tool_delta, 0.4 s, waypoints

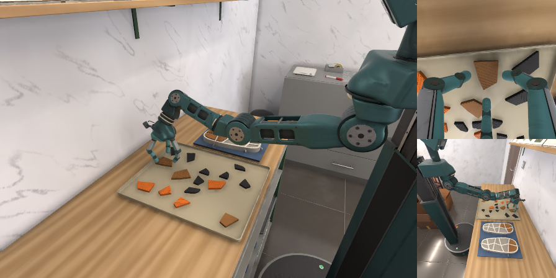R -169 579 828, 0 100 0, 87 0 49, 67, tips 0 -42 152, 36 21 152, -36 21 152. Base. Camera 622, 0 51 86, 100 -1 0

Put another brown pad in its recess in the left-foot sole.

R502500528501500500501t500499500i500500500m500500500
